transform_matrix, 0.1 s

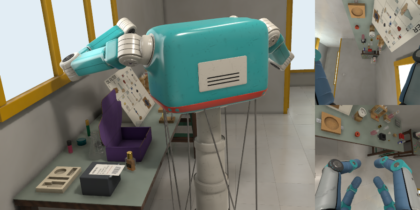R 525 -299 349, 74 15 -66, 32 -94 14, 36, tips 0 -24 123, 25 0 123, 0 25 123, -25 0 123. L 483 125 399, 66 -40 -64, -3 83 -56, 126, tips 0 104 101, 104 0 100, 0 -104 100, -104 0 100. Base. Camera -1189 592 685, 90 -29 -31, -33 -94 -8
right matrix: 0.595 0.318 0.738 0.525 0.312 -0.938 0.152 -0.299 0.740 0.140 -0.657 0.349; gripper: 0.036; thumb: 0.000 -0.024 0.123; index: 0.025 0.000 0.123; middle: 0.000 0.025 0.123; ring: -0.025 0.000 0.123
left matrix: -0.753 -0.033 0.658 0.483 -0.386 0.831 -0.401 0.125 -0.533 -0.556 -0.638 0.399; gripper: 0.126; thumb: 0.000 0.104 0.101; index: 0.104 0.000 0.100; middle: 0.000 -0.104 0.100; ring: -0.104 0.000 0.100
base: 0.000 0.000 0.000

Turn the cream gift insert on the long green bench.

right matrix: 0.596 0.318 0.737 0.526 0.312 -0.938 0.152 -0.299 0.740 0.140 -0.658 0.349
left matrix: -0.753 -0.034 0.657 0.482 -0.387 0.831 -0.401 0.132 -0.532 -0.556 -0.639 0.401; thumb: 0.000 0.105 0.099; index: 0.105 0.000 0.099; middle: 0.000 -0.105 0.099; ring: -0.105 0.000 0.099
base: 0.001 0.000 0.004
